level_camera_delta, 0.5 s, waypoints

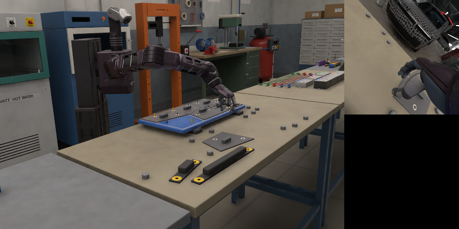R 237 369 1425, 0 100 0, 84 0 -54, 34, tips 13 16 104, 19 62 105, 6 62 105, -8 34 55, -18 33 50. Base. Camera 468, -1 26 97, 100 3 0

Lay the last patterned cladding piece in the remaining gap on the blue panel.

R500500500500500500501t500500500i500500500m500500500r500500500l500500498 B525406434
